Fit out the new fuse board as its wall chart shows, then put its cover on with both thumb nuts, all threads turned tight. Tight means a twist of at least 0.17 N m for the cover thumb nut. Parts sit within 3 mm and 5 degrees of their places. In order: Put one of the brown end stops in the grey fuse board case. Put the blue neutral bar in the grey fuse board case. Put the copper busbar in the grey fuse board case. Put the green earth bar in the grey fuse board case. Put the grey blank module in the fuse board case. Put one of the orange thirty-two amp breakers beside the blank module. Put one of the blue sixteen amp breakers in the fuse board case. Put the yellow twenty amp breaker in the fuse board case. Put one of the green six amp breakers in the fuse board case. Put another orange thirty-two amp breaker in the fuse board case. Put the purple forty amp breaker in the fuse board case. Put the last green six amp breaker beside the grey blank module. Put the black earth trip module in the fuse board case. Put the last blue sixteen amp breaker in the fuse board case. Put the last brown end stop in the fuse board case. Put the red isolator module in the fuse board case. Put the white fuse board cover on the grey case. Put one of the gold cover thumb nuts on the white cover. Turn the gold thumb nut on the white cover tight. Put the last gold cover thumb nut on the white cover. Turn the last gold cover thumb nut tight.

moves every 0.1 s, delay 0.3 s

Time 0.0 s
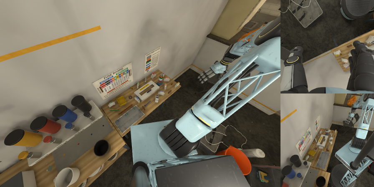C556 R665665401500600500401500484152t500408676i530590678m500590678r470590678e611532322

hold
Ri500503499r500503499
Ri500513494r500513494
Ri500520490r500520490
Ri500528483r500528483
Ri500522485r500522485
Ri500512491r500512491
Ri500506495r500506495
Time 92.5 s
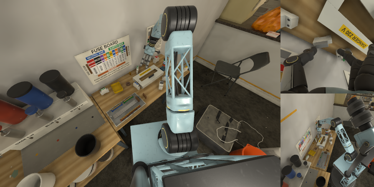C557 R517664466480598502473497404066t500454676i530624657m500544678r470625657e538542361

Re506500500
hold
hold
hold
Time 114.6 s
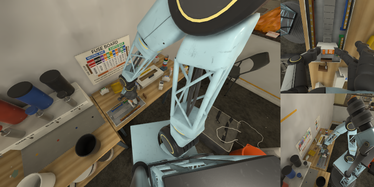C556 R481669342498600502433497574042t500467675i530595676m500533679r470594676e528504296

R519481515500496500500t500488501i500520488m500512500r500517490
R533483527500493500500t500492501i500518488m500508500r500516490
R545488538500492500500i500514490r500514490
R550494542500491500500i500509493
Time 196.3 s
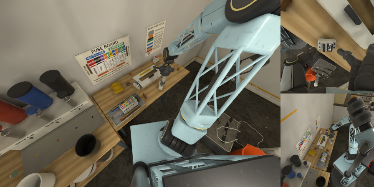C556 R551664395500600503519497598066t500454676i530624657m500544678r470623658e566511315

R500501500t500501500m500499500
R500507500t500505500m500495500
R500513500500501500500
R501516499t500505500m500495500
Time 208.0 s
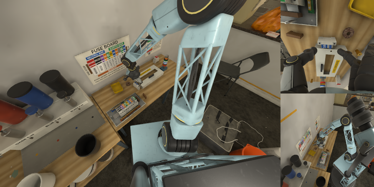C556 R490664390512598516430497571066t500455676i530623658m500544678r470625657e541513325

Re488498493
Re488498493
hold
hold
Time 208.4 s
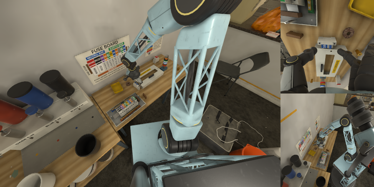C556 R490664391512598516430497571066t500455676i530623658m500544678r470625657e536512321

Re496500498
hold
hold
hold
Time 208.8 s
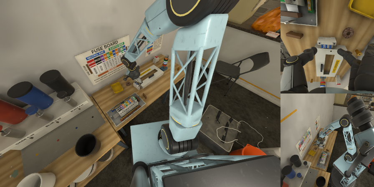C556 R490664391512598516430497571066t500455676i530623658m500544678r470625657e533512320

hold
R500507500500500499500t500503500m500497500
R500514500t500505500m500495500
R500518500
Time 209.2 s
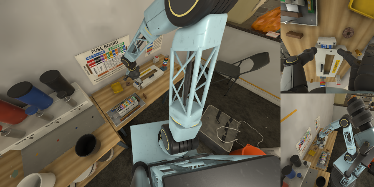C556 R490664391512598516430497571066t500455676i530623658m500544678r470625657e532512319

R499515499t500505500m500496500
R500510499t500505500m500496500
R500505500t500505500m500496500
R500501500501500500500t500505500m500496500
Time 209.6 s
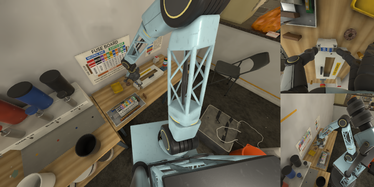C557 R490669391513598516430498571058t500459676i530623658m500540678r470625657e530513322

Rt500505500m500496500
Rt500505500m500496500
Rt500505500m500496500
Rt500505500m500496500
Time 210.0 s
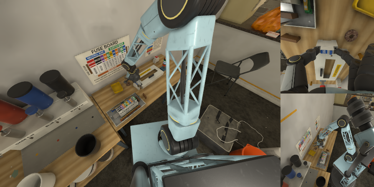C556 R490671390513598517430497571048t500464676i530623658m500535678r470625657e529514324

Rt500506498i500501499m500491498r500499501
Rt500521493i500498502m500469489r500495504
Rt500534485i500494505m500450475r500493506
R500499500t500538482i500491507m500445469r500493506
R500493500t500538482i500491507m500445469r500492506
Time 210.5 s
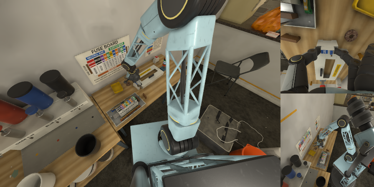C556 R490671390513598517430497571041t500468676i530623658m500532678r470625657e529514324

R500483500t500537483i500494504r500492506
R500468499500501500500i500497502m500444469r500492506
R500456498500504500500r500492505
R500448495500513500500r500492505
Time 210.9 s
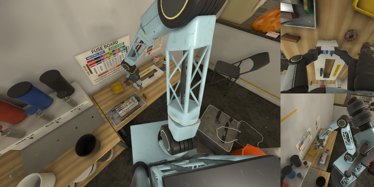C557 R490670390513598517430497571037t500470675i530612668m500531677r470617664e529514323

R500448491500524500500
R500460487499534500500i500502498r500493504
R500475485499541500500
R501489484499544499500
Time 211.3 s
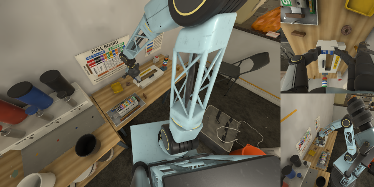C556 R490654389514598516436497576037t500470675i530606672m500531677r470606671e533509312

R501496483499545499500
R501499483499545499500r500498501
R502500484500545499500
R501500483500544500500
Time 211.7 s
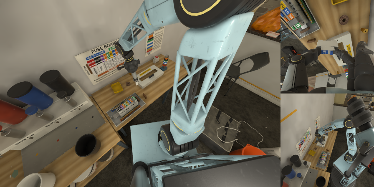C557 R490642383520598506485497599037t500470675i530602674m500531677r470600674e533506305

R502500483500544500500
R502499483500545500500
R502500483499545500500
R502500483499544500500
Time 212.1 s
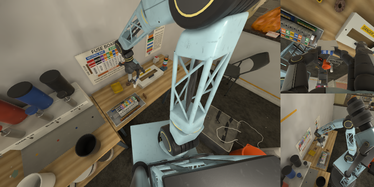C556 R491642376520598493547497588037t500470675i530602674m500531677r470599675e531506305

R503500483500544500500
R503499483500544500500
R503499482500544500500
R503501482500544500500
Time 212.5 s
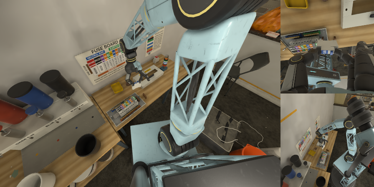C556 R492642368511598482591497542037t500470675i530602674m500531677r470599675e532505302

R503503481500544500500
R503510482499543500500
R502519483499541500500
R502529488500531500500
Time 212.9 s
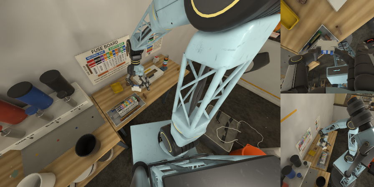C557 R492642361498598479598497479037t500470675i530602674m500531677r470599675e535503295

R502534492500519500500
R501530496500508500500
R500520499
R500509500
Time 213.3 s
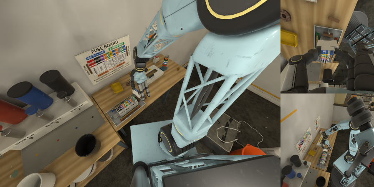C556 R493650355487598483572498430037t500470675i530602674m500531677r470599675e537502291

R500504500
hold
hold
hold
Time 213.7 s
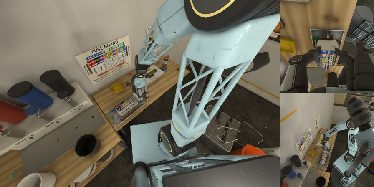C556 R493659354486598484566498425037t500470675i530602674m500531677r470599675e535504296

R497502497499500499500
R494504495e500502506
R494505495499500499500e500502506
R498504498
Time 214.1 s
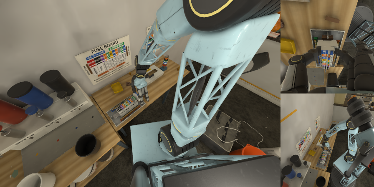C556 R493659354486598484566498425037t500470675i530602674m500531677r470599675e535504297

R500505499
R500508500
R501509500
R500509501
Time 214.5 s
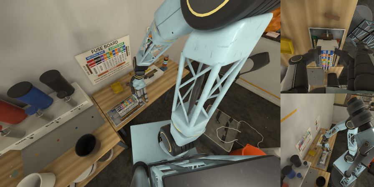C556 R491661352487598483566496425037t500470675i530602674m500531677r470599675e534504299

R500506500
hold
R500500500
hold
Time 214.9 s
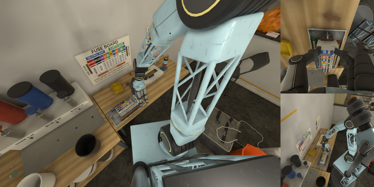C556 R491665352487598483566496425037t500470675i530602674m500531677r470599675e533505302

hold
R500505501
R500509501500500501500
R500508501
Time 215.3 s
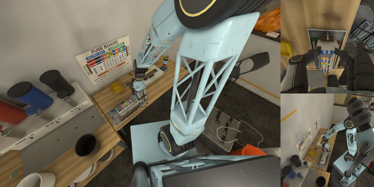C556 R491665352487598483566496425037t500470675i530602674m500531677r470599675e533506303

R501504500
R501502499
R501503499
hold
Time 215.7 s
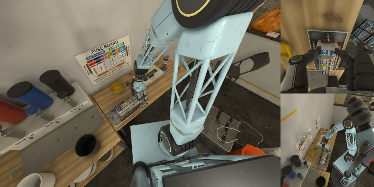C557 R491668352486598483566496425037t500470675i530602674m500531677r470599675e532506305

R501503498
R500507498
R500511499
R500514499
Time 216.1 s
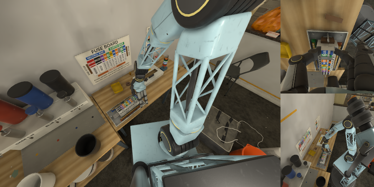C556 R491669352486598483566496425037t500470675i530602674m500531677r470599675e532506306

R500514498
R500513498
hold
hold
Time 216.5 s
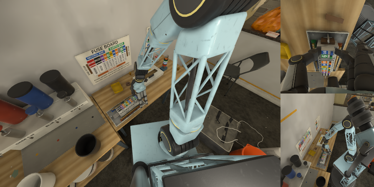C556 R491670353486598483566497425037t500471674i530602674m500531677r470599675e531507307

hold
R501507499500500500500
R501502499501500501500
R501500500
R500498500501501501500
R500498501
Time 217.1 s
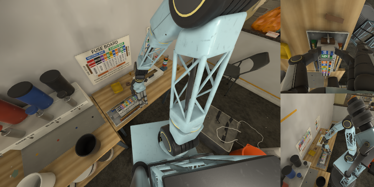C556 R491670353486598483566497425037t500471674i530602674m500531677r470599675e531507307

hold
R500498501
hold
hold
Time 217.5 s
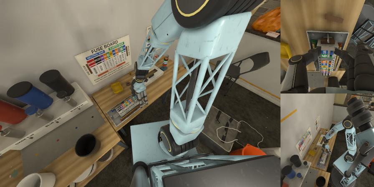C556 R491669352485598484566498425037t500470675i530602674m500531677r470599675e532507306

R500498501501499500500t500520493i500503498m500469489
Rt500499500i500501500m500499500
Rm500500501
R500498500500501501500m500499500
Rt500500499m500499500
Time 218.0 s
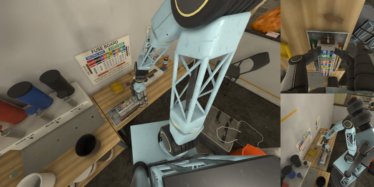C556 R491670352486598484567498426038t500470675i530601675m500531677r470599675e532507306

R501500500t500499500m500499499r500502499
R505500503500501500500t500494500i500505497m500503499r500506497
R511500506500503500500t500488501i500513491m500508500r500515491
R523500513500506500500t500484501i500515489m500512500r500515490
